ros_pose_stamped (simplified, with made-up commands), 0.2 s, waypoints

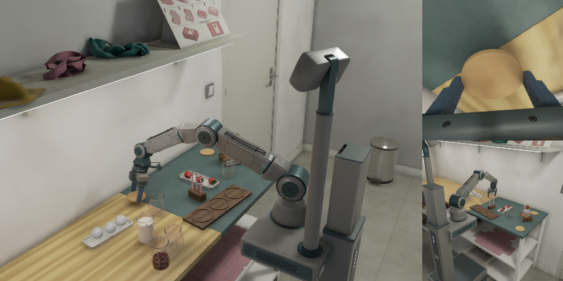R 752 168 45, 14 22 -97, -86 51 0, 83. Base. Camera -399 1248 1015, 51 -76 -42, -84 -55 -2
pose: {position: {x: 0.7521, y: 0.1677, z: 0.0448}, orientation: {x: -0.490, y: 0.862, z: 0.065, w: 0.115}}
gripper: {position: 0.0827}
base: {forward: 0.0000, left: 0.0000, turn_left: 0.000}

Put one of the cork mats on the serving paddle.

pose: {position: {x: 0.7420, y: 0.1668, z: 0.0946}, orientation: {x: -0.505, y: 0.853, z: 0.067, w: 0.114}}
gripper: {position: 0.0790}
